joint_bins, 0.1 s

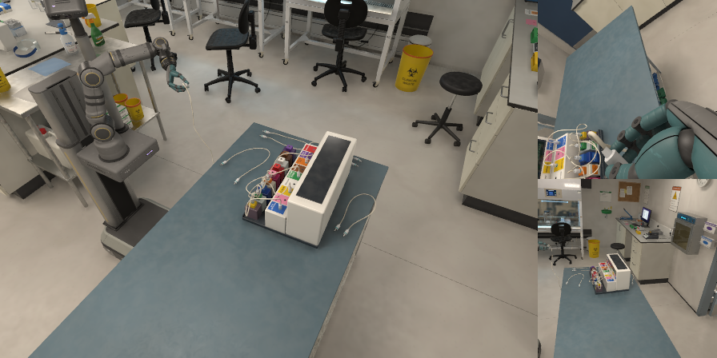R joints -50 3 7 84 122 -90 22, 434 213 1260, 98 3 -21, -10 -78 -61, 8, tips 12 27 105, 20 48 106, 4 48 105. Torso joints 525. Base. Camera 1341 -702 1977, -33 60 -72, 88 48 -1

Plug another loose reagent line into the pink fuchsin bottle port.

133 132 125 129 138 124 128 0 128 128 128 128 128 128 128 128 128 128 128 128 128
